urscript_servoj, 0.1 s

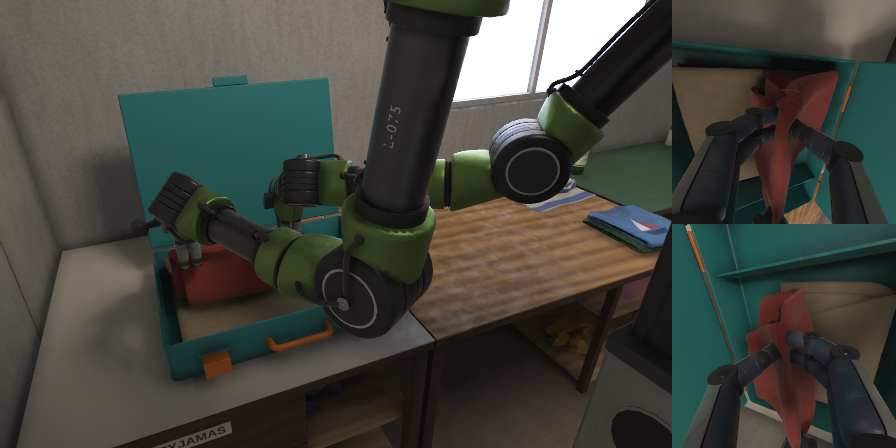R joints -52 28 58 -61 -57 -103, 575 201 161, 40 -2 -92, -92 5 -40, 1, tips 0 -8 143, 12 9 145, -12 10 145. L joints 28 2 94 41 -44 133, 585 396 161, 40 -2 -92, 92 -5 40, 4, tips 0 10 143, 12 -11 145, -12 -11 145. Torso joints 773. Base. Camera -224 456 620, 80 -38 -46, -43 -90 -1
servoj([-0.9006, 0.4836, 1.0157, -1.0619, -0.9898, -1.7992]) # right
rq_move(254) # right
set_thumb([0.000, -0.008, 0.143]) # right
set_index([0.012, 0.009, 0.145]) # right
set_middle([-0.012, 0.010, 0.145]) # right
servoj([0.4816, 0.0307, 1.6426, 0.7211, -0.7681, 2.3134]) # left
rq_move(247) # left
set_thumb([0.000, 0.010, 0.143]) # left
set_index([0.012, -0.011, 0.145]) # left
set_middle([-0.012, -0.011, 0.145]) # left
set_torso([0.773])
set_base([0.000, 0.000, 0.0000])

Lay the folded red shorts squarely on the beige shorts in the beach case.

servoj([-0.9182, 0.4648, 1.0241, -1.0740, -1.0009, -1.7771]) # right
rq_move(255) # right
set_thumb([0.000, 0.009, 0.134]) # right
set_index([0.012, -0.005, 0.138]) # right
set_middle([-0.012, -0.005, 0.138]) # right
servoj([0.4991, 0.0040, 1.6495, 0.7571, -0.7638, 2.2752]) # left
rq_move(255) # left
set_thumb([0.000, -0.007, 0.134]) # left
set_index([0.012, 0.005, 0.138]) # left
set_middle([-0.012, 0.004, 0.139]) # left
set_base([0.000, 0.000, 0.0002])
